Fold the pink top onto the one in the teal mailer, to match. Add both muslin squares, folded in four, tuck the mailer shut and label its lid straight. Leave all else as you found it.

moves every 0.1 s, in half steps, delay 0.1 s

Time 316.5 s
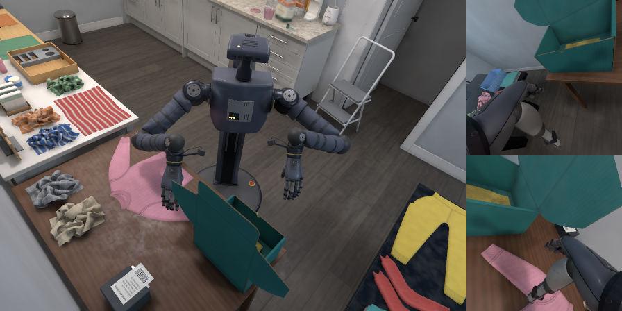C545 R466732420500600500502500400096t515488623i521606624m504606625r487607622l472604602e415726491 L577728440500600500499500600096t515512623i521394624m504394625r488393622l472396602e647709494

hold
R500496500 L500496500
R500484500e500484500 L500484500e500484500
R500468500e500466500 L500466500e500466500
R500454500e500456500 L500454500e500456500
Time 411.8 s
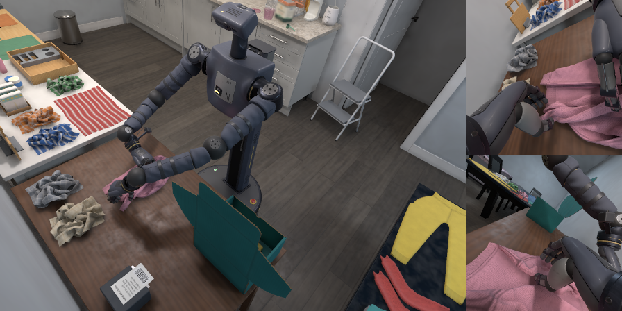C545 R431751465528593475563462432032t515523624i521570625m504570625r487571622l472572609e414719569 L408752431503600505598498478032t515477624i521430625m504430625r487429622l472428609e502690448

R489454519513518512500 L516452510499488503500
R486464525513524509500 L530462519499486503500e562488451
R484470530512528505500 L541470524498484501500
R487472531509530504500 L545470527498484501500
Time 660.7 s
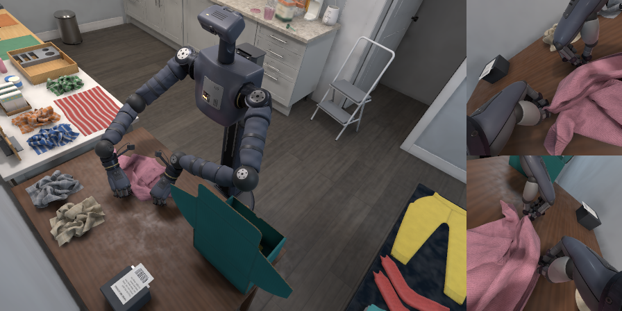C545 R407760440502600503561501421000t516539625i522551626m504547625r487547621l472549609e399708533 L442760433494600504556500583000t515460625i522447627m503451624r488453622l473451609e529692415

hold
hold
R488498504502508499500 L496498496499504498500
R481488507501516497500 L492484493499510498500
R479478506501518497500 L487472493500512500500
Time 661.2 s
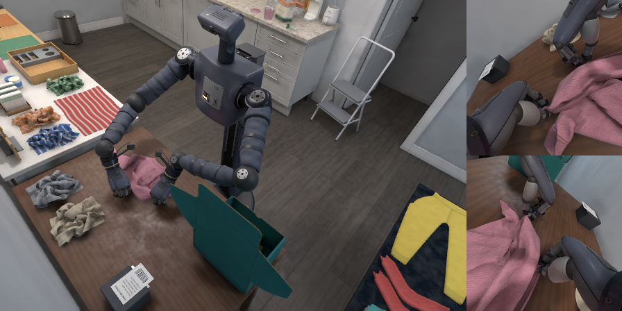C545 R405759440502600504558502418000t516539625i522551626m504547625r487547621l472549609e398708535 L442760433495600504558500581000t515459625i522446627m503451624r488453622l473451609e529691414

R479472508499518498500m501488493 L489468496500512500500
R481468507499518498500 L490468498499512498500
R481472507501518497500 L492472497500512500500
R487484502 L495482498500508500500
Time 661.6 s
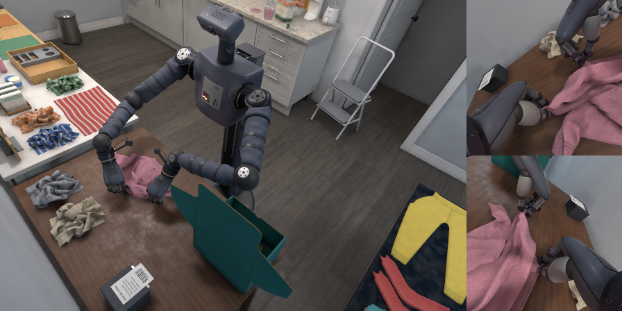C545 R401754442504600503548501412000t516539625i522551626m504547625r487547621l472549609e396707538 L440754432495600504564500576000t515459625i522446627m503451624r488453622l473451609e529688413

R496496500
L500500500
hold
hold
hold
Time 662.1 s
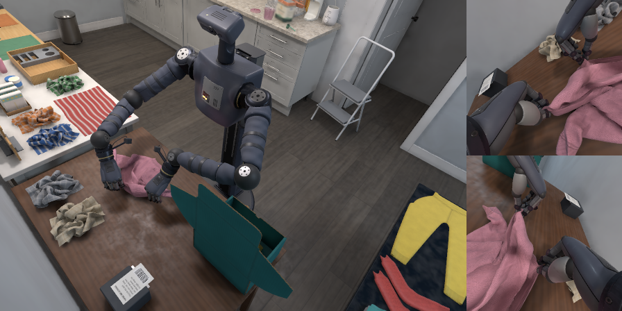C545 R400752442505600503544501410000t516539625i522551626m504547625r487547621l472549609e395706539 L439751432496600504567500574000t515459625i522446627m503451624r488453622l473451609e530686413

hold
R503502501
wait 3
R496498502500502500500 L497498499
R481488507498510501500 L484488495500508500500
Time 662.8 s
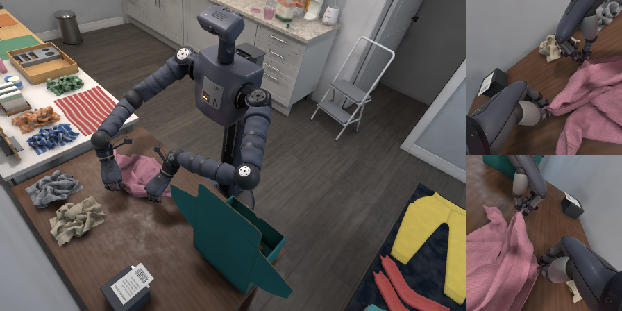C545 R400752442505600503544501410000t516539625i522551626m504547625r487547621l472549609e395706539 L439752432496600504567500574000t515459625i522446627m503451624r488453622l473451609e529686413

R467476514498520501500 L470478488500514500500
R463470519500524500500 L462472488501516502500e482474496
R461470520500524500500 L461470489501518502500
R460470518500522500500 L461470486500518500500
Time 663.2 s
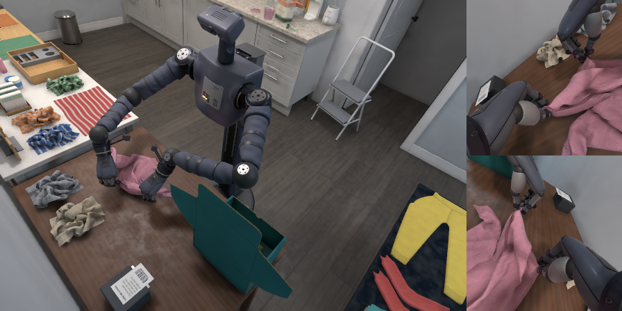C545 R393747445505600502531500405000t516539625i522551626m504547625r487547621l472549609e392705545 L433747430496600505574500567000t515459625i522446627m503451624r488453622l473451609e526681412

R460470518500522500500 L463472485500518500500
R461470520498524501500 L464472487501518502500
R460474518498524501500 L462476488501518502500
R460492514500524500500 L458492488500518500500
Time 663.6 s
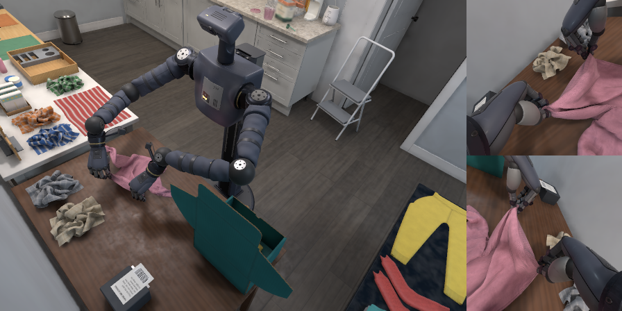C545 R385741449505600500513499401000t516539625i522551626m504547625r487547621l472549609e389703551 L425741427496600506582500557000t515459625i522446627m503451624r488453622l473451609e522678412

R456512511500524500500 L453510486497518499500
R454522507500524500500 L450518485497520499500
R454522507500524500500 L450520485498520501500
R455520509500524500500 L451520487498520501500e458500514
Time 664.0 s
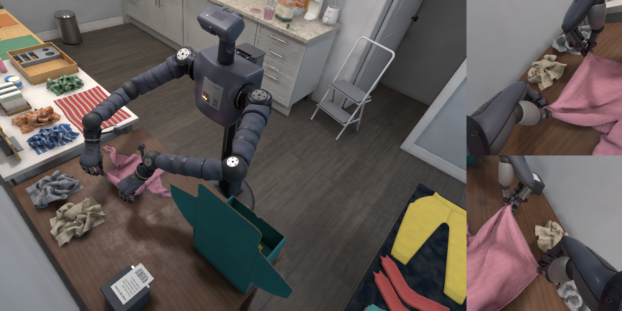C545 R375743451505600499495499400000t516539625i522551626m504547625r487547621l472549609e388704553 L414743424498600505590500544000t515459625i522446627m503451624r488453622l473451609e514679415

R459522507500524500500 L455520487498518501500
R468532503500518500500 L464526487500512500500
R477542498501512502500 L477540489500508500500
R480548496501510502500e508508494 L484544490500506500500
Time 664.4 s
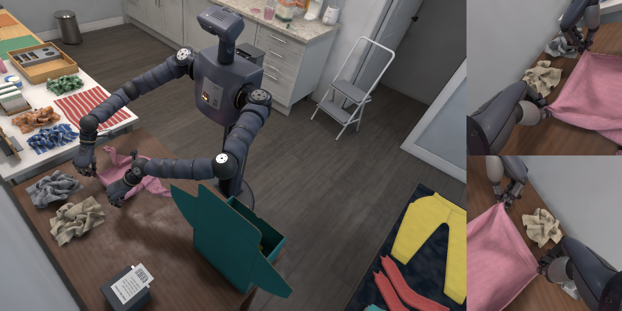C545 R368748453505600498481499402000t516539625i522551626m504547625r487547621l472549609e389705554 L406747421498600505594500534000t515459625i522446627m503451624r488453622l473451609e507679417

R483546497500510500500 L487542491500504500500
R490528498 L493524495
L497508499
R500498500499500503500
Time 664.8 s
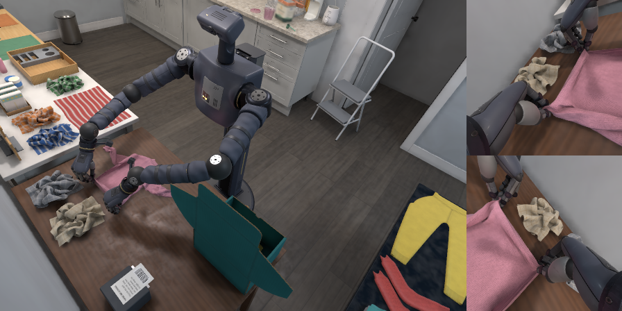C545 R364757452505600498475500403000t516539625i522551626m504547625r487547621l472549609e391707552 L403755420499600506595499531000t515459625i523446627m503451624r488453622l473451609e504684420

hold
hold
R499502503 L497494504498504501500
R499504503502500499500 L492486506498508501500
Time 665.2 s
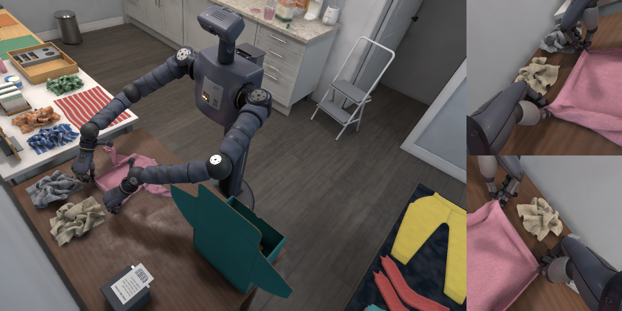C545 R364757452504600498475499403000t516539625i522551626m504547625r487547621l472549609e391707552 L403755420498600505595500531000t515459625i523446627m503451624r488453622l473451609e504684420

R499504503 L491482509500510500500
L489484510500510500500
R498504501500498500500 L486490512500514500500
L481492516500518500500
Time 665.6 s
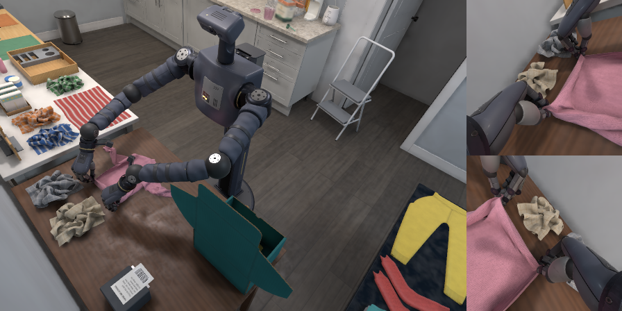C545 R364758452505600499475500403000t516539625i522551626m504547625r487547621l472549609e391707552 L400752421498600505597500523000t515459625i523446627m503451624r488453622l473451609e502683421

R500502500499498498500 L479494520500518500500
R500502500499498498500 L478498518500518500500
R500502500500496500500 L479504517500516500500
R500500500 L483510515500514500500
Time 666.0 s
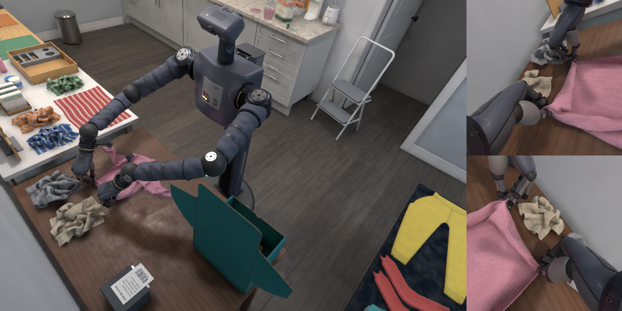C545 R364758452506600499477500403000t516539625i522551626m504547625r487547621l472549609e391707552 L396751425499600505599500511000t515459625i523446627m503451624r488453622l473451609e498683423

R500498500500498500500 L483512515500514500500
R501498502500498500500 L483514515500514500500
L487518513500512500500
R500500500 L493522508501510502500
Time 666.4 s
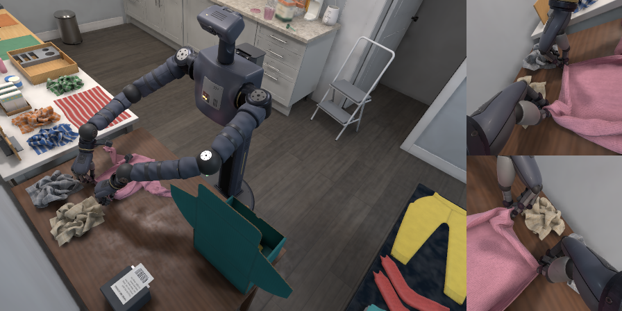C545 R364758452505600499479500402000t516539625i522551626m504547625r487547621l472549609e391707552 L393754428500600505600500501000t515459625i523446627m503451624r488453622l473451609e494686427

L496514502
hold
hold
L500500500
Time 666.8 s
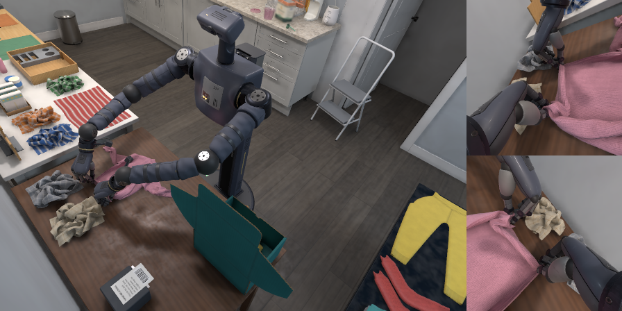C545 R364758452505600499479500402000t516539625i522551626m504547625r487547621l472549609e391707552 L391757429500600505600501496000t515459625i523446627m503451624r488453622l473451609e492689429

L501498497499498498500e499490498
R499498498 L509492487499488498500e509480487
R496494496 L519482475500478500500
R495492494 L524478468500474500500
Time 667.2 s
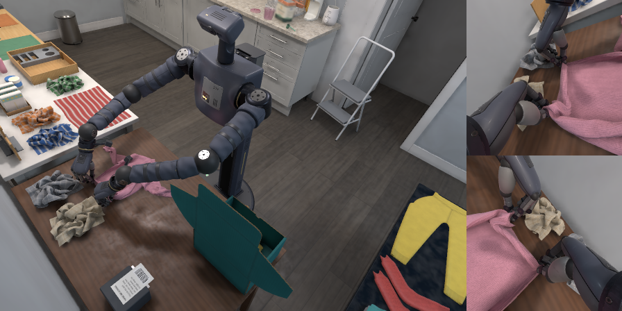C545 R363758452505600499479500402000t516539625i522551626m504547625r487547621l472549609e391706551 L393755426500600505600500505000t515459625i523446627m503451624r488453622l473451609e494685426

R496492493 L524480468500472500500
R496498493 L522494469499474498500
R494500492 L520508470499474498500
R493502490 L519514470500474500500
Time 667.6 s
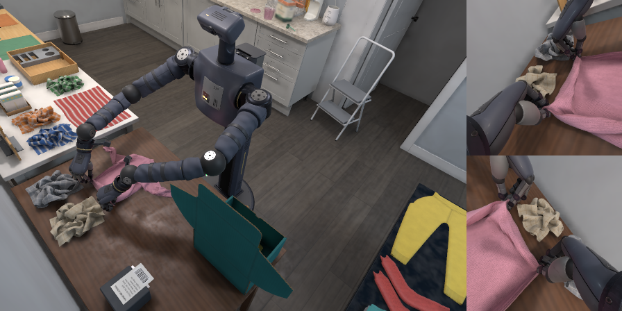C545 R363757451505600499479500402000t516539625i522551626m504547625r487547621l472549609e391706550 L397753420499600505597500522000t515459625i523446627m503451624r488453622l473451609e498683423

R493502490 L519514470500476500500
R495504494 L512516478500484500500
R496506497 L504518491t506456474
R497508499 L500518496499498498500
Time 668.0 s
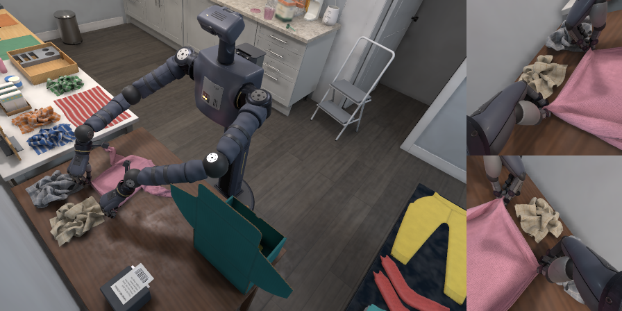C545 R361758449505600499479500402000t516539625i522552626m504547625r487547621l472549609e391705547 L400757415498600505593500536000t515458625i523446627m503451624r488453622l473451609e500684422

R497508499 L500516496
R497506499
hold
L502500499
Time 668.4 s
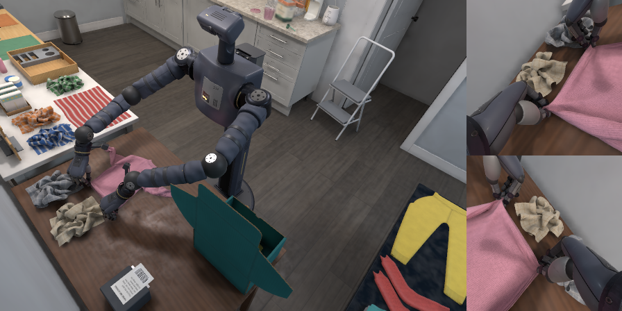C545 R361759448506600499479500402000t516539625i522552626m504547625r487547621l472549609e392706546 L400759414499600504593499537000t515458625i523446627m503451624r488453622l473451609e500685423

hold
L500500500
L496492502501502502500
L492484506501506502500
L491478509501508502500e495484498
L489478510500508500500
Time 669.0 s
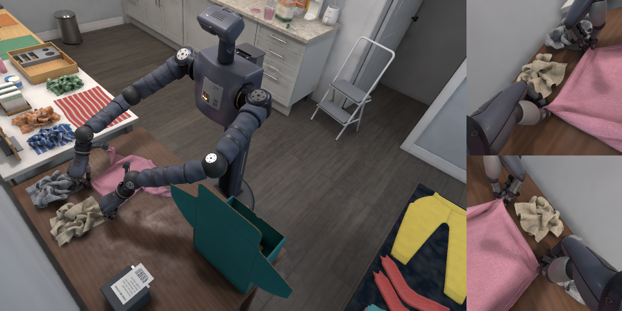C545 R361759448505600499479500402000t516539625i522552626m504547625r487547621l472549609e392706546 L399757415498600505594500534000t515458625i523446627m503451624r488453622l473451609e499684423

L487480513500512500500
L482484518502516499500
L479482520500518500500
L478482522500518500500
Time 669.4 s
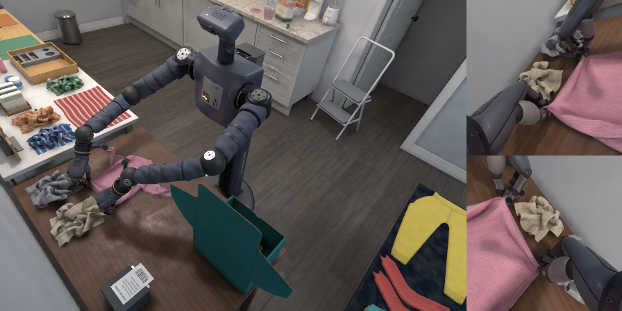C545 R361759449505600499479500402000t516539625i522551626m504547625r487547621l472549609e392705546 L396753418499600505597500525000t515458625i523446627m503451624r488453622l473451609e497682424

L478492522500518500500i496528486
L478502522501518502500
L480508522500518500500
L479508520500518500500
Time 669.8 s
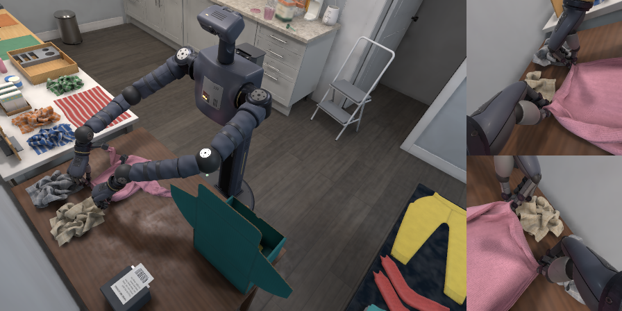C545 R361759449505600499479500402000t516539625i522551626m504547625r487547621l472549609e392705546 L391752423499600506599500511000t515458625i522445627m503451624r488453622l473451609e492684428

L482510518500516500500
L488516515500512500500
L488518513500510500500
L489516510500508500500
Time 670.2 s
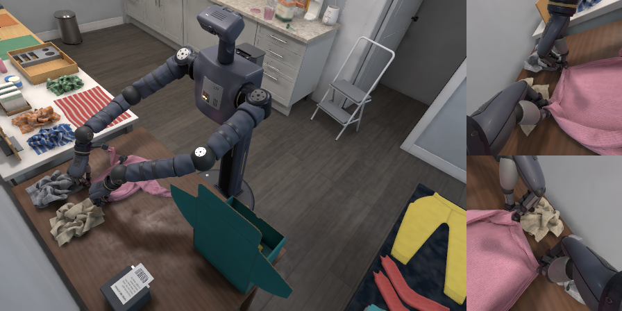C545 R361759449505600499479500402000t516539625i522551626m504547625r487547621l472549609e392705546 L388755427500600506600500500000t515458625i522445627m503451624r488453622l473451609e488687433

L493510508500506500500
hold
hold
L500500500
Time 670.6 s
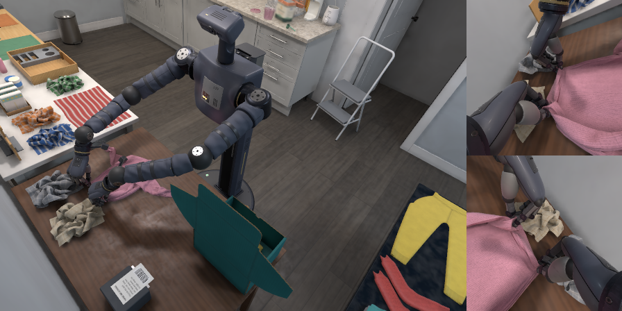C545 R361759448505600499479500402000t516539625i522551626m504547625r487547621l472549609e392705546 L386756428500600505600500497000t515458625i522445627m503451624r488453622l473451609e486689435

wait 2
Lt505463479i497523489m502507496r500497500l499497501
Lt502487493i499505497m501493500r499489501l497489502
Lt500516500i499486500m500481501r499477502l498477501
Lt500525500i499481500m500477501r500478500l500478500
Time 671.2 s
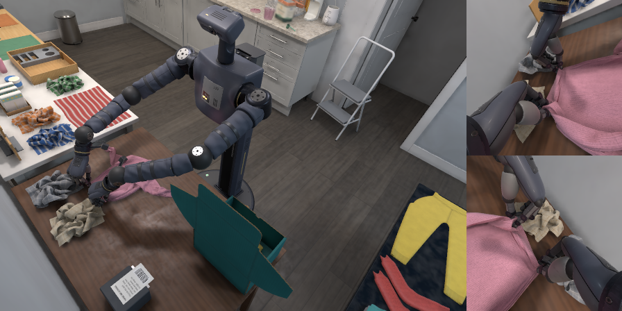C545 R361759449505600499479500402000t516539625i522551626m504547625r487547621l472549609e392705546 L386756428500600505600500497000t515458625i523445627m504449625r487449622l472447610e486689435

Lt501528500i499479498m500479500r501486499l501486499
Lt500515500i500489499m500490500r501491498l502492499
Lt500504500i500497499m500497500l501495499
Lt500499500r500497500l501497499
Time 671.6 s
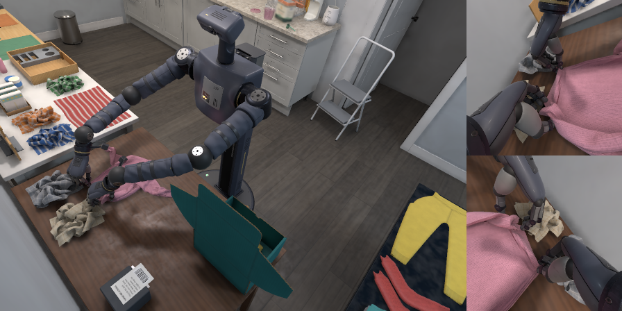C545 R361759449505600499479500402000t516539625i522551626m504547625r487547621l472549609e392705546 L386757428500600505600500497045t515483624i521424625m504424625r488426622l472424610e486689435

Lt500498500
hold
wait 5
L502486499500496500500
L506472499500492500500
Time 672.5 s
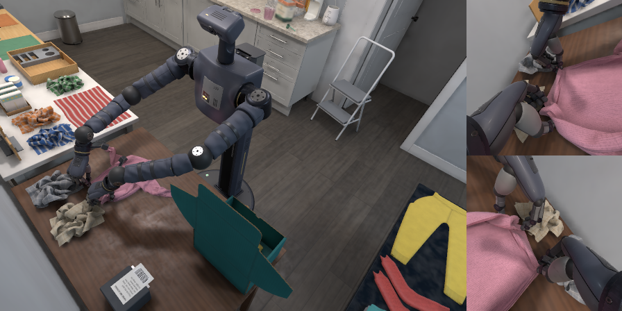C545 R361759449505600499479500402000t516539625i522551626m504547625r487547621l472549609e392705546 L386755428500600506600500498042t515482624i521425625m504424625r488424622l473423609e486688434

L508466498500492500500
L508466498500492500500e513472478
L506466499500490500500e510468479
L505470497500492500500
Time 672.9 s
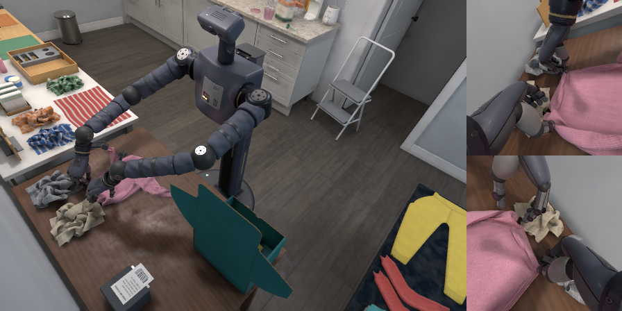C545 R361759448505600499479500402000t516539625i522551626m504547625r487547621l472549609e392706546 L388748428500600505600500505042t515482624i521425625m504424625r488424622l473423609e490682429

L504482498500496500500
hold
hold
L501500502
hold
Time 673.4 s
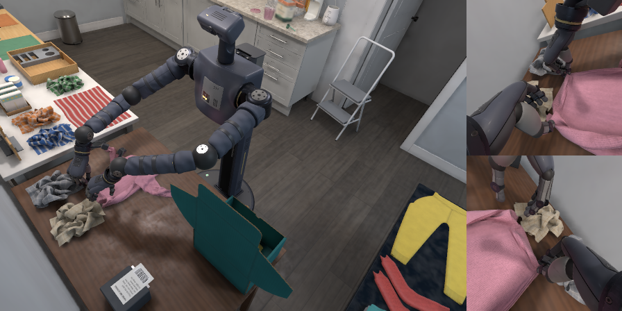C545 R361759448505600499479500402000t516539625i522551626m504547625r487547621l472549609e392706546 L388746427500600505600500507042t515482624i521425625m504424625r488424622l473423609e491680428

L500498500
L503498505500502500500r500502500l500502500
R500500500504500498500 L525496537496512502500t500492499i500504500m500502500
R500500500506498495500 L549492567492524502500t500498500i500502500m500503500
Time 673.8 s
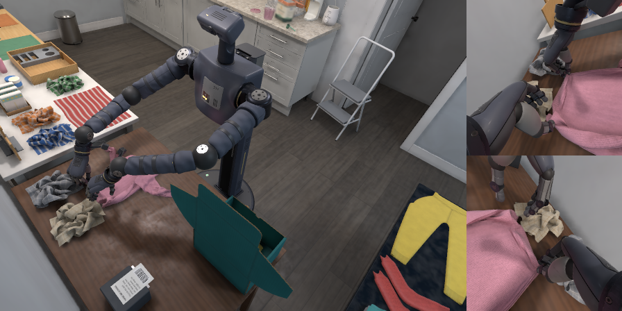C545 R361759449505600499479500402000t516539625i522551626m504547625r487547621l472549609e392706546 L389746428500600505600500506042t515482624i521425625m504424625r488425622l473423609e491680428

R501498497509498491500 L563490580490530503500t501489498i500506499m500504499
R501498497509498491500 L563490585490530503500t500502500i499500500m500501500e537480472
R499498498508498494500 L561492586489530501500i500499500e529476478
R497500499508498494500 L561492586491530500500
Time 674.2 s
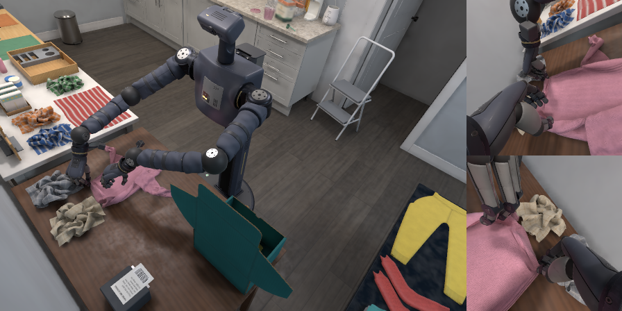C545 R361759448511599506481508402000t516539625i522552626m504547625r487547621l472549609e392703540 L402744446498600497599502484032t516475623i521429625m504428625r488426622l473424609e502676419

R499498498508498494500 L561492586491530500500
R501498497508498494500 L555492582491530500500
R501500497506496495500 L515500569492530502500
R500500500504498496500 L467512555495530503500
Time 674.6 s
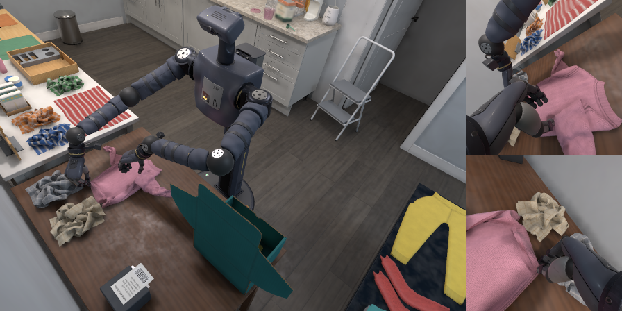C545 R361759448516598512483514402000t516539625i522552626m504547625r487547621l472549609e393700535 L414742463495599491592501462037t515479624i521427625m504427625r488426622l473424609e503675418

R498502501503498496500 L443518551496530502500e436500537
R498500501501498497500 L440516550496528502500
R500498500501498497500 L444514549496528502500
R500498500504498498500 L446514548497528504500
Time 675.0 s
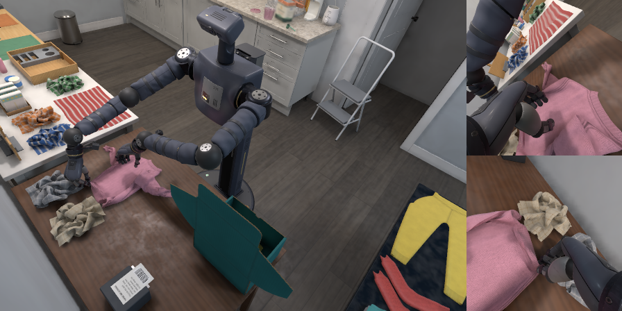C545 R361759448518597514485516402000t516539625i522552626m504547625r487547621l472549609e394699533 L402746474492599489582500443037t515479624i521427625m504427625r488426622l473424609e490676427

R499500498504498498500 L446514548497528504500
R502500499501498497500 L449514546497528504500
R500500500501498497500 L468510530
L489502510498506501500
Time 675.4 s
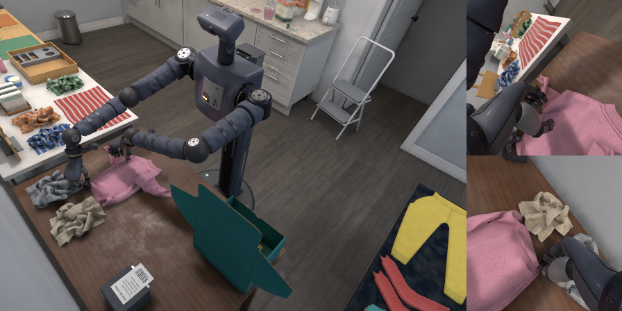C545 R361759448520597515487518403000t516539625i522552626m504547625r487547621l472549609e394698530 L391749484488599489569501427037t515479624i521427625m504427625r488426622l473424609e481682437

hold
hold
hold
hold
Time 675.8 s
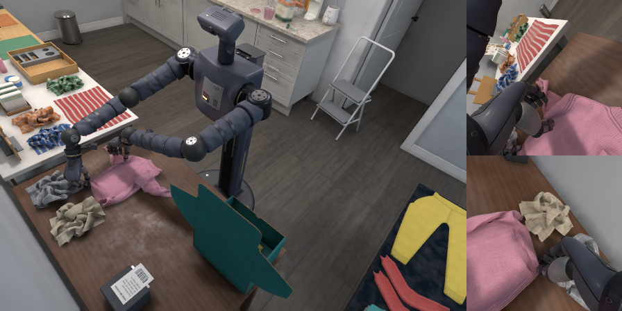C545 R361759448520597516487519403000t516539625i522552626m504547625r487547621l472549609e394697530 L391749485487599489568500427037t515479624i521427625m504427625r488426622l473424609e480681437

L493514499502500499500
L487528496
L485532496503500496500e495540525
L483530497503500496500e495548530
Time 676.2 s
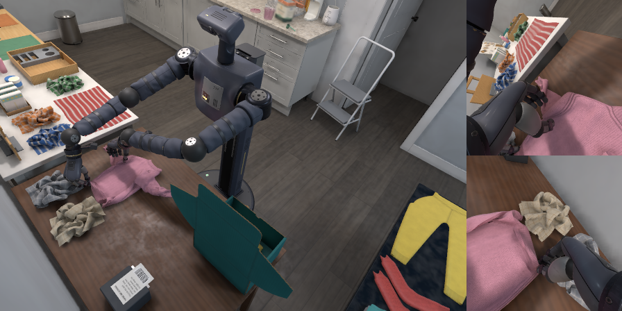C545 R361759448520597516487519403000t516539625i522552626m504547625r487547621l472549609e394697530 L389752484488599490568500427037t515479624i521427625m504427625r488426622l473424609e479687441

L484534499503500496500e496544531
L486530498e492532529
L492518497502498499500
hold
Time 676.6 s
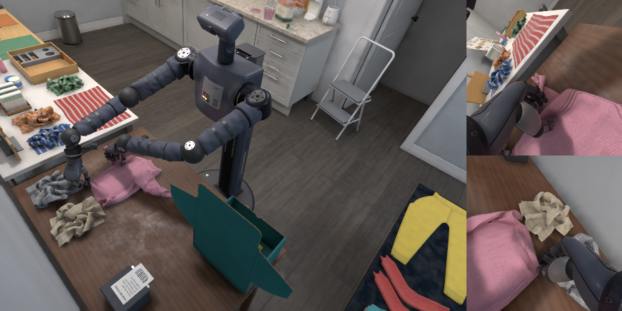C545 R361759448520597516487519403000t516539625i522552626m504547625r487547621l472549609e394697530 L385759484491599492568500427037t515479624i521427625m504427625r488426622l473424609e478694446

L500500500500500500500
hold
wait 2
L500502500
L500506500
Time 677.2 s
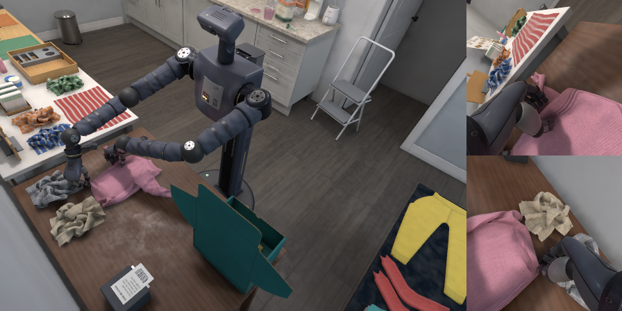C545 R361759448520597516487519403000t516539625i522552626m504547625r487547621l472549609e394697530 L385759484491599492568500427037t515479624i521427625m504427625r488426622l473424609e478694447

L500508500
L499508498
hold
L501510497t500500501
